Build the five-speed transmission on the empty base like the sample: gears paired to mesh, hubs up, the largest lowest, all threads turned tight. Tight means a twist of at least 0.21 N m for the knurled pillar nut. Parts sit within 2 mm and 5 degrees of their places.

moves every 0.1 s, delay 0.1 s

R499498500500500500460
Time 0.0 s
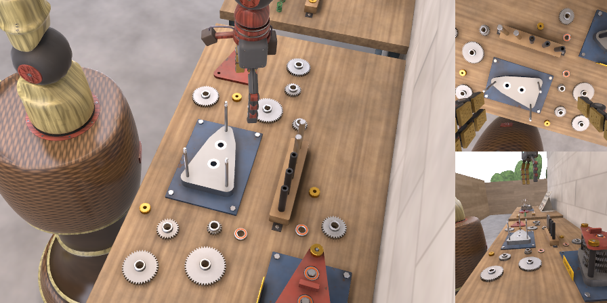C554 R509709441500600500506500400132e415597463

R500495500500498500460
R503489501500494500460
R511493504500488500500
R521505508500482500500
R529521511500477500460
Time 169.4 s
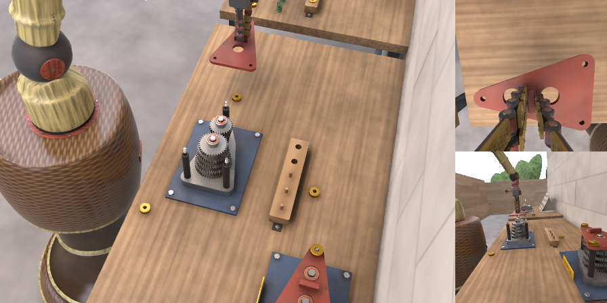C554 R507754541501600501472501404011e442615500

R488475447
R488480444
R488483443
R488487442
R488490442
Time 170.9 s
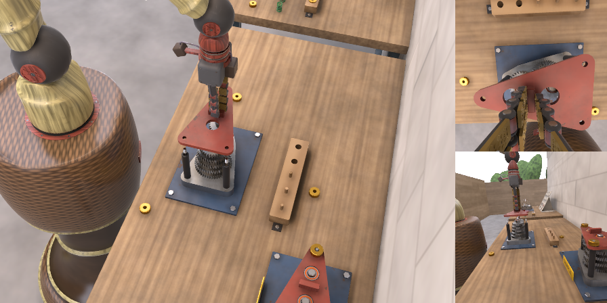C554 R491741460500600501472501404011e414601466

R498507497
R499501499
hold
hold
R500500499
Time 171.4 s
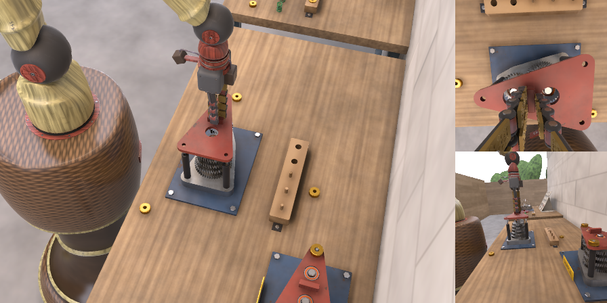C554 R491744458500600500472500404011e416602466

R501502499
R501503499
R500503499
R499504499
R498505500
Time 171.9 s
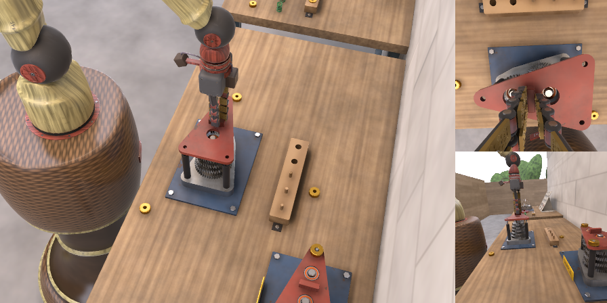C554 R491746458500600500472500404011e418602465

R499505500
R499505499
R499504499
R499504499
R499503499
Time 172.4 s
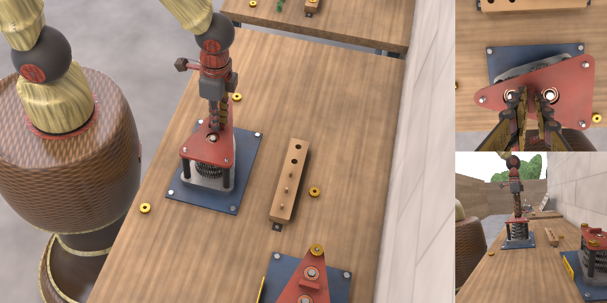C554 R491750458500600500472500404011e421603465

R499502499
R499500499
hold
Re504497499
hold
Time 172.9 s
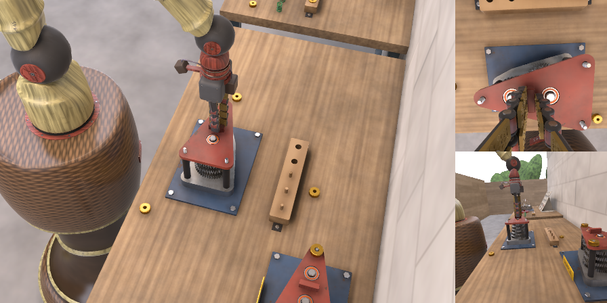C554 R491751458500600500472500404011e422604465

hold
R499499500500500499510
hold
R499498499
R499498499500500500500
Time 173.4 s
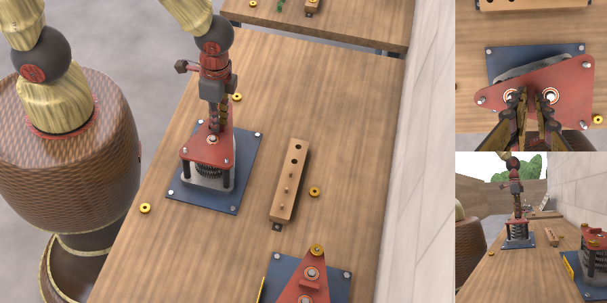C554 R491751458500600500472500404013e422603465

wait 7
R499499500
hold
hold
hold
R499491500500500500524
R497481499500499500500
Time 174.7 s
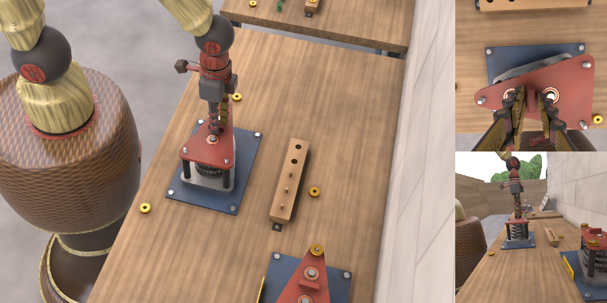C554 R491751458500600500472500404021e422603465

R491472494500495500500
R483470487500491500500
R472480476500488500500
R462494468500486500500
R457506464500485500500
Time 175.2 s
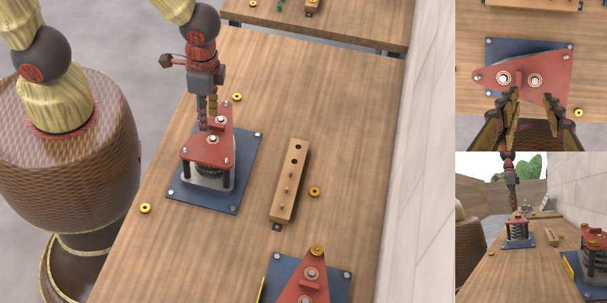C554 R483740452501600500485500401042e409600466

R456511464500485500500
R457516465499485501500
R458520466498485501500
R460527467498484501500
R462532469499484501500
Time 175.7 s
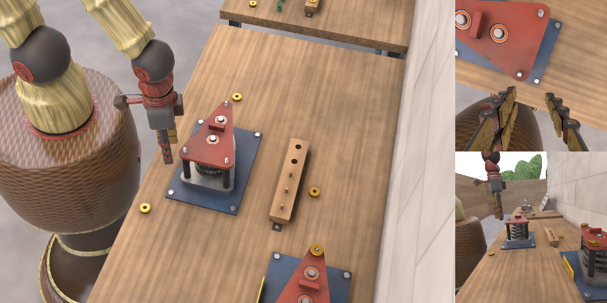C554 R461748434501600501512501401045e400600465

R467539473499485501500
R472544477498485500500
R479550483498485500500e536518463
R485551489499486500500e540522459
R491547494499488501500
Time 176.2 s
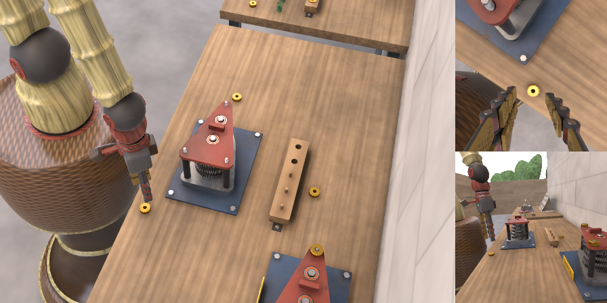C554 R447770422501600501539501408045e412605453

R495539497498491500500
R497527499
R497517501499499500500
R499508501
hold
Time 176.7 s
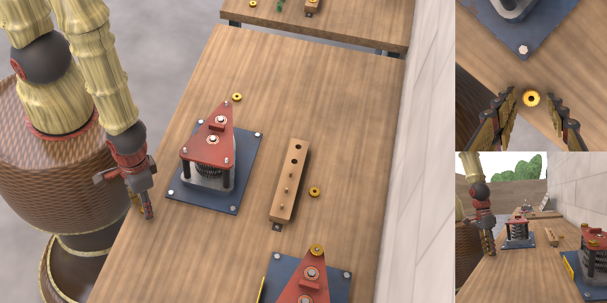C554 R446786421500600500548500412045e425616440

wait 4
R499499501
hold
hold
hold
R499499501500500500472
R500499501
